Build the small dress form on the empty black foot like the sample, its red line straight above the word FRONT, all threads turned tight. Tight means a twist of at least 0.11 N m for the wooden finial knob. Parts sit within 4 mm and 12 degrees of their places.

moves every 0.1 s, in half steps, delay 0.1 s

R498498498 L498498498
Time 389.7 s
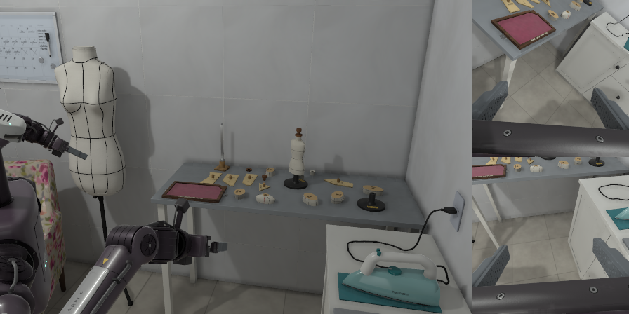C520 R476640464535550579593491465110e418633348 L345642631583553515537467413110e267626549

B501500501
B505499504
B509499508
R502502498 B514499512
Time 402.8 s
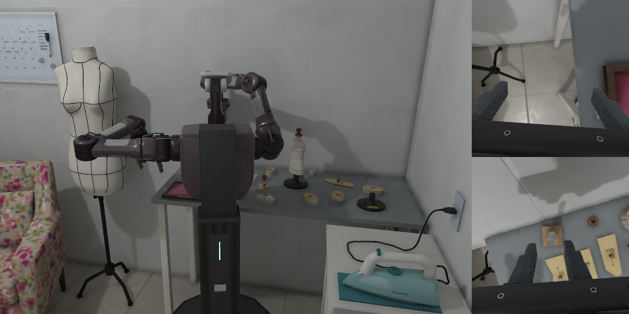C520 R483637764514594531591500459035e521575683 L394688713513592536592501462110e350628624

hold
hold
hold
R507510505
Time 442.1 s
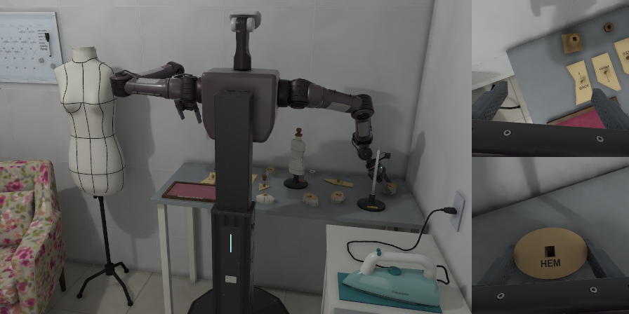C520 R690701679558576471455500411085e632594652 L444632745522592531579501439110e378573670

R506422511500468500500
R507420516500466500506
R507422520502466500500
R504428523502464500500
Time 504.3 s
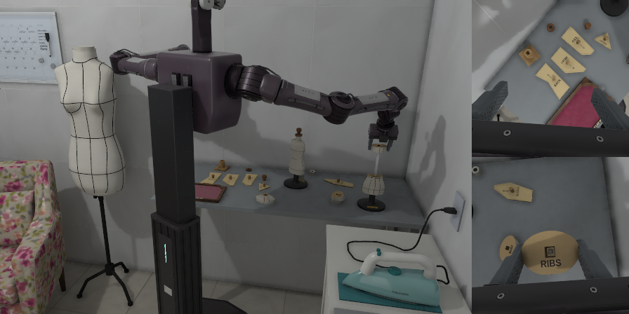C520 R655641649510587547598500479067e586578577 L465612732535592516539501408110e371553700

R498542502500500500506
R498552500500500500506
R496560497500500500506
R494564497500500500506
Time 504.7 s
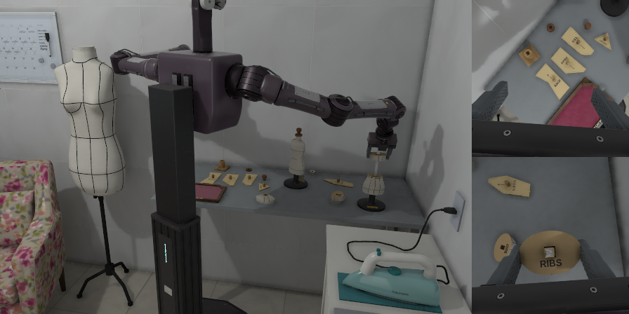C520 R655653649510588547598500479072e584581581 L466612733535592516539501408110e371553700

R496562497500500498506
R496554497500500498506
R496546499
R496530499500500500506
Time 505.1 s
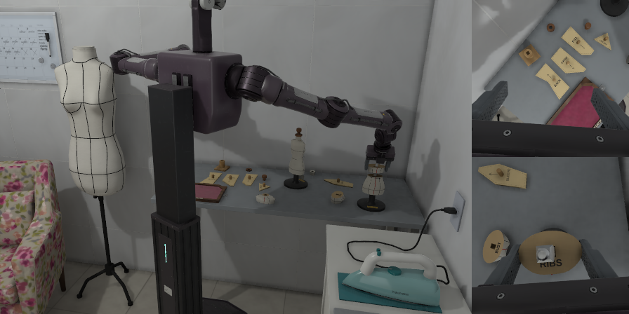C520 R655666649510588547598500479074e583583588 L466612732535592516539501408110e371553700

R496516497500500500514
hold
R494500497
hold
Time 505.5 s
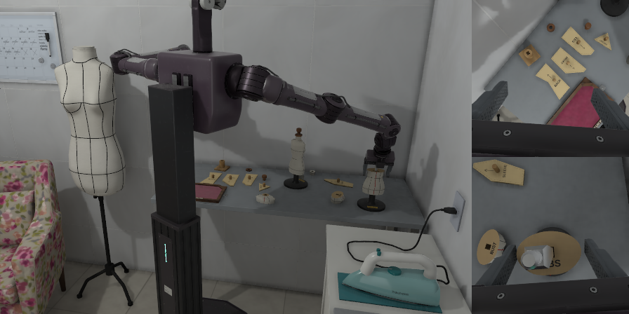C520 R656669649510588547598500479088e582581595 L466612733535592516539501408110e371553700

hold
hold
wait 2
R490488486e506516448
R489476473e508522412
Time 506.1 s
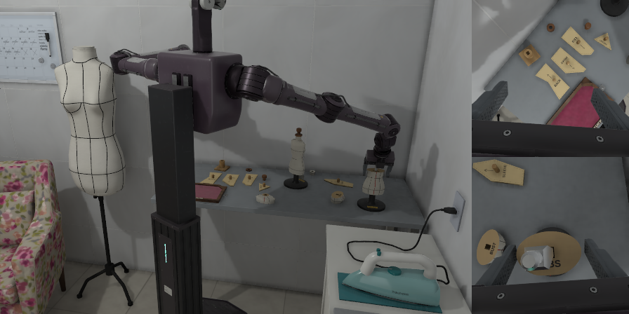C520 R656669649510588547598500479088e583583590 L466612733535592516539501408110e371553700

R483466458498502502500e504512411
R476460455496504501486
R457460459489506504500
R434466469483510505500
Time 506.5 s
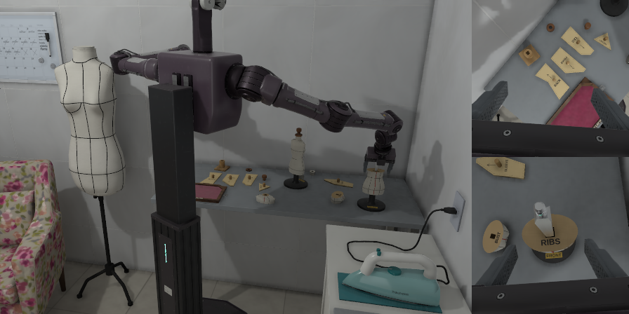C520 R652661640510589544597500477088e583584569 L466612732535592516539502408110e371554700

R417484489479512504500
R407504507479512506500
R410524524484514507500
R418542536491516504500
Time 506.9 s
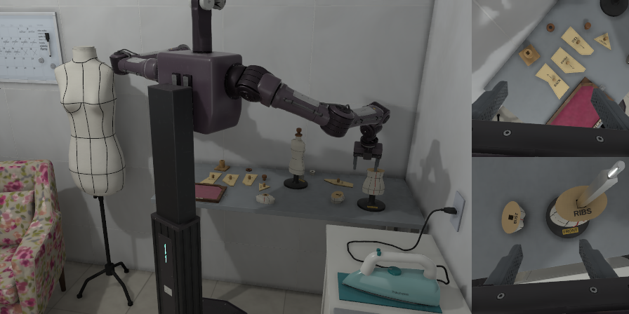C520 R634660639510595529595500468074e581586562 L466612732535592516539501408110e371554700

R433556542498516502500
R445566545507516497500
R459574547513516494500
R471578547518514491500
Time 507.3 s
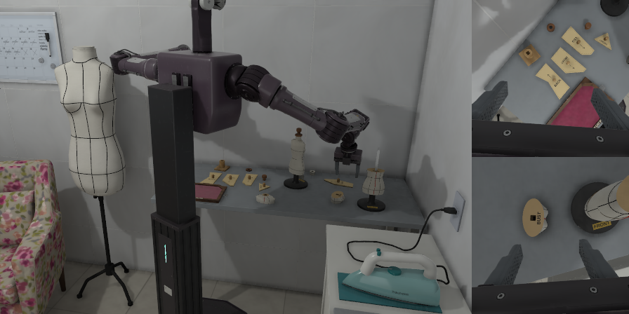C520 R620674649514595528590500456074e577594564 L466612733535592516539501408110e371554700

R484576542520512490500
R496570534520512490500
R502552523514508490500
R504534513509504494500
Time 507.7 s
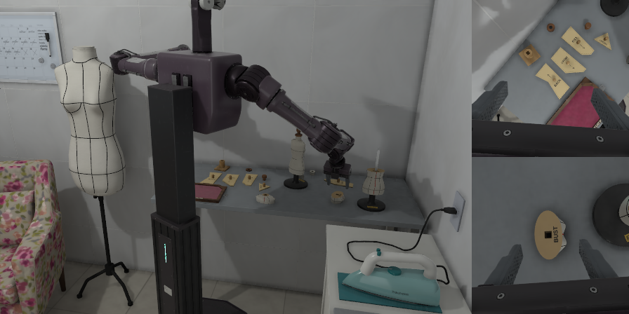C520 R617690658523589538585501447074e572602565 L466612733535592516539501408110e371554700

R505516505
R502504498502500498500
hold
hold
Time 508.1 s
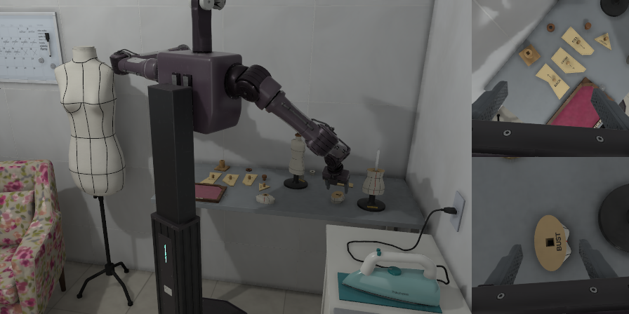C520 R618693659525588541584500446074e571603566 L466612733535592516539501408110e371554700

hold
R505506505
R510514512500500498496
R510524514
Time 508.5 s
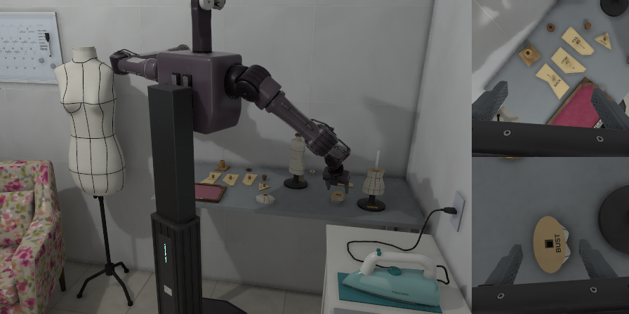C520 R619695661526587541585500447074e571604568 L466612732535592516539501408110e371554700

R506534509
R503538505
R500534500500502500496
R501526496
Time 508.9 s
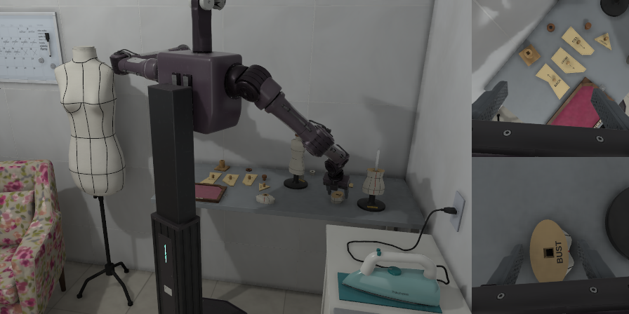C520 R621703662526588541584500446066e569607574 L466612733535592516539501408110e371554700

R498518498500500500496
R498508498
R498502498500500498496
hold
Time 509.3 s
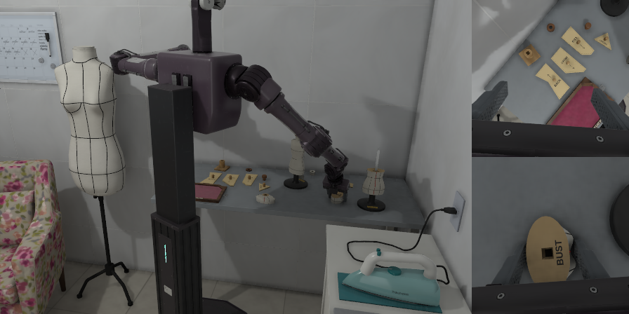C520 R620706662527587541584499446058e569608576 L466612733535592516539501408110e371554700

R498498498500500500496
hold
R498498498500500500496
R498498498
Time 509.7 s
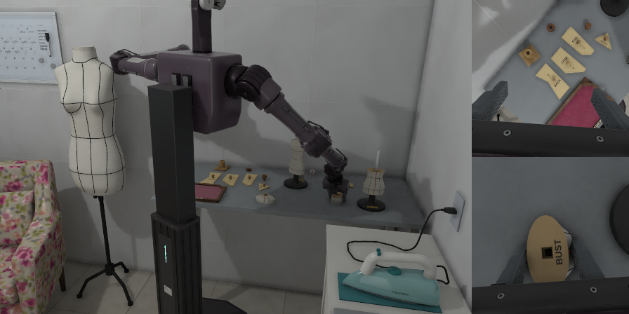C520 R620706662527587541584499446053e569608576 L466612733535592516539501408110e371554700

R498498498500500500496
hold
R500496498502500500496
R500484498
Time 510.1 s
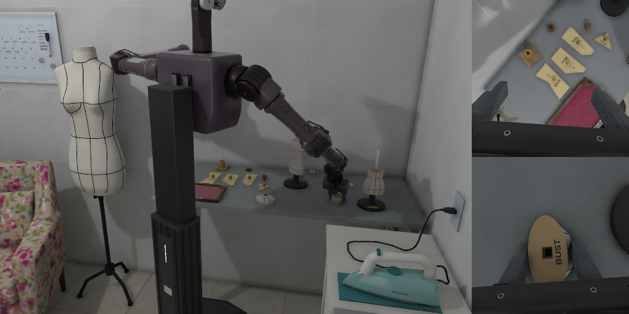C520 R620706662527587541584500446050e569608576 L466612733535592516539501408110e371554700

R500466498500504500496
R502446498500514500500
R504430499500524500506e502494476
R506422501500530500500e501494482
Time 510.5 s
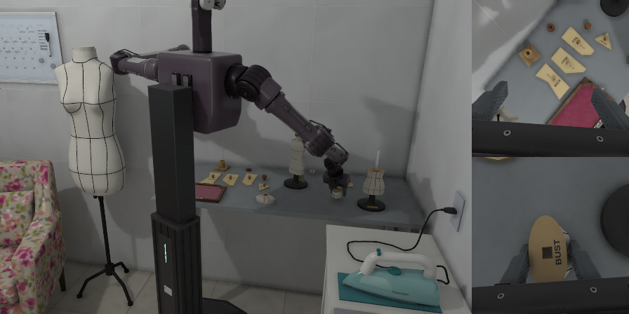C520 R621695662531587538578500438049e570606570 L466612733535592516539501408110e371554700

R509422504502534498500
R515422507502534498500
R513426508500534500500
R514430511500534500500
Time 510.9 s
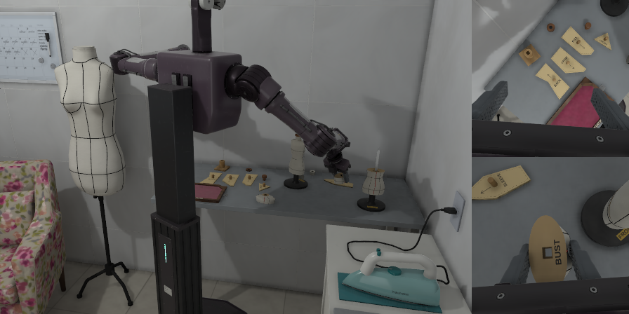C520 R624678664540587530559500420049e571604570 L466612733535592516539501408110e371553700

R514432511500534500500
R513432508500536500500
R511432508500536500500
R509432504500534500500
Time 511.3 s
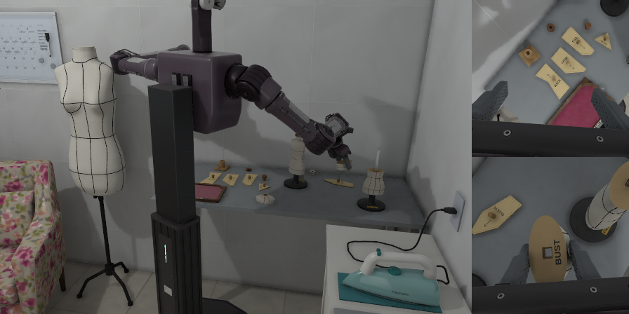C520 R627663666547587518535500406049e571605577 L466612733535592516539501408110e371553700

R511430498498534500500e487510557
R512430492498534502500
R512430488500534502500
R518430481500534500500
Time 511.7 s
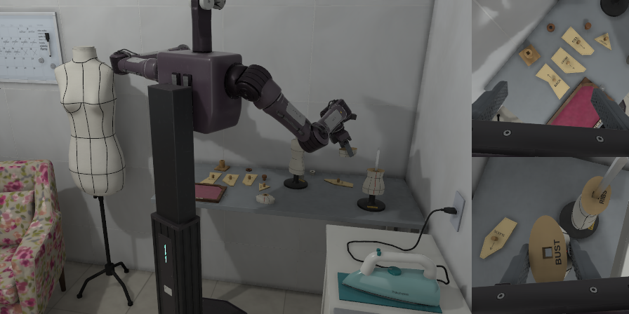C520 R630647665549587505510500400048e567607590 L466612733535592516539501408110e371553700

R526432472500534500500e477506557
R533440465500532502500e486498544
R537452464498530502500e505484529
R534464470498522500500e515478515
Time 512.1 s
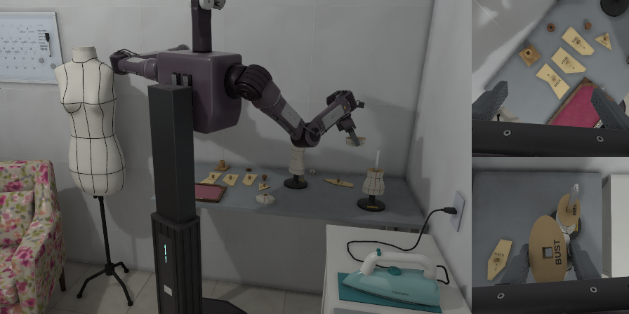C520 R637634659548587492485500401049e564607600 L465612733535592516539501408110e371553700

R526480478500514500500
R514490488
R503494494
hold
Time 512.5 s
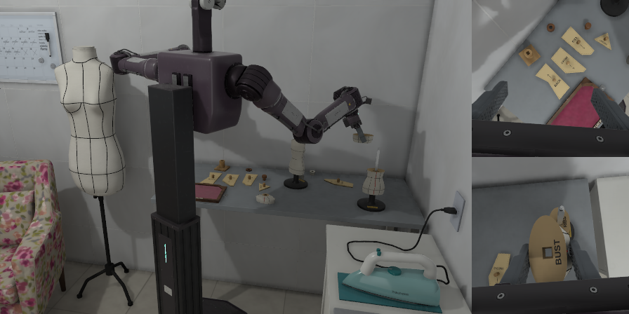C520 R641632657547587489479500402048e566605600 L466612733535592516539501408110e371553700

hold
R512500488
R529500477
R545500468
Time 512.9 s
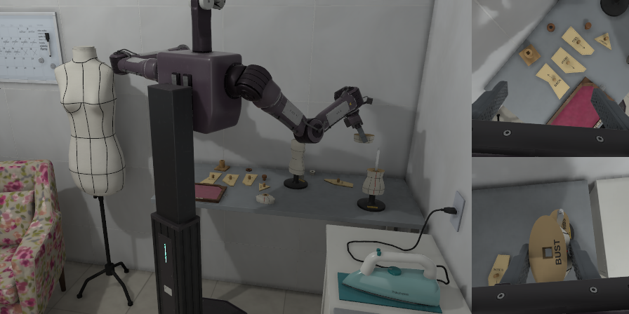C520 R644632655548587489479499402048e568604599 L465612733535592516539501408110e371553700

R554500463
R547500466
R531502475
R519506483
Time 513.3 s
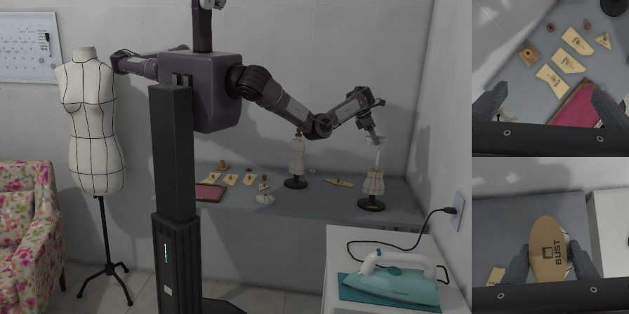C520 R654632648547587489479499402048e574598594 L466612732535592516539501408110e371553700

R512514490
R503520494
R499522496
R499520496
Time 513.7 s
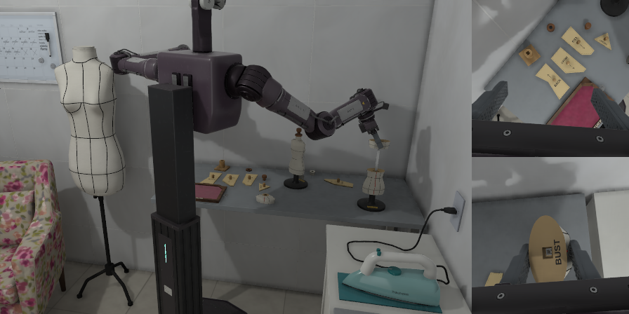C520 R656637647547587489479500402049e575598591 L466612733535592516539501408110e371553700

R498516498
R496512497
R496508497
R496508497
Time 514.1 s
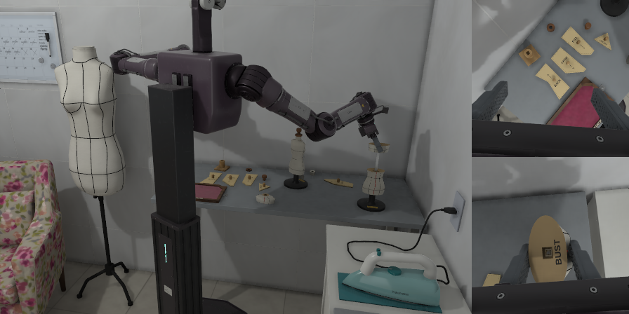C520 R656640647548587489479500402050e575598590 L466612733535592516539501408110e371553700

R498514498
R500526498500500500506
R498538498500500500506
R496552497502500500506
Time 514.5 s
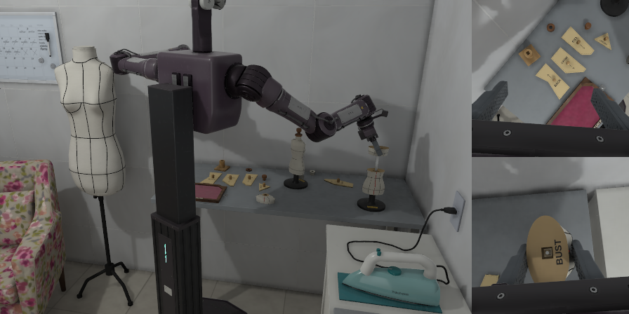C520 R656646647547587489479499402054e575598589 L466612733535592516539501408110e371553700

R498562498
R498560498500500498506
R498548498
R498534498500500500506
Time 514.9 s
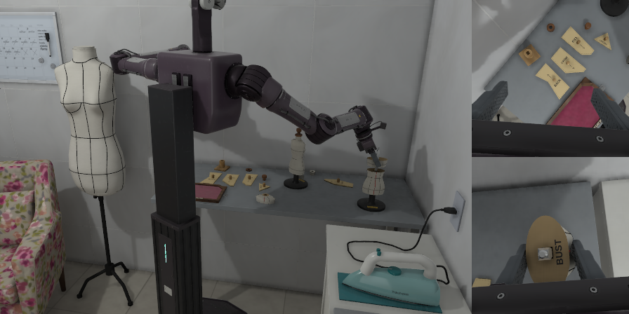C520 R656659647548587489479500402056e575599587 L466612733535592516539501408110e371553700

R496522497500500500514
R496508499
R498502498
hold
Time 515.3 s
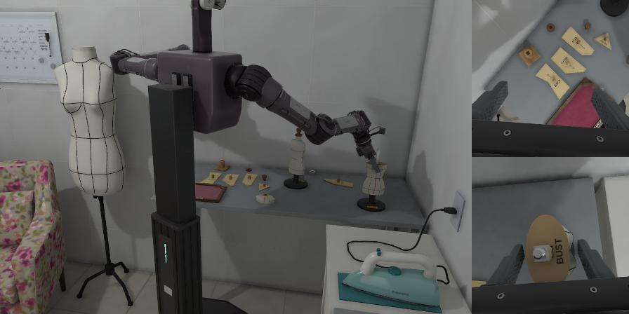C520 R656662647548587489479500402070e574599587 L466612733535592516539501408110e371553700

hold
hold
R484488501
R469476504
R453466510502496500500
